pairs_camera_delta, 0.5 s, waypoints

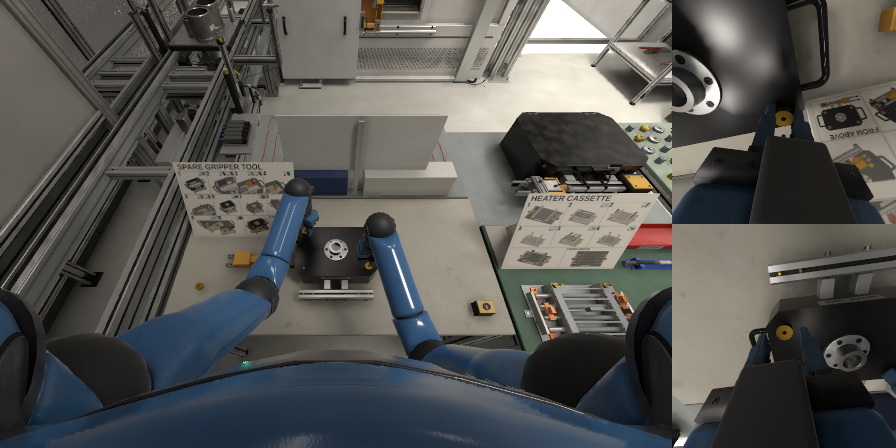R 110 125 829, 0 53 85, -100 6 -3, 44. L -110 24 924, 0 53 85, -91 -36 22, 25. Base. Head 0 58. Camera 906, 0 -53 -85

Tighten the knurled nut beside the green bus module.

R: position x=+0 y=+5 z=+9 | L: position x=+0 y=+1 z=+3 rotation rx=+0.1 ry=+0.0 rz=+0.0 grip=-13 | base forward=+0 left=+0 turn_left=+0.0 | head pan=+0.1 tilt=+0.1
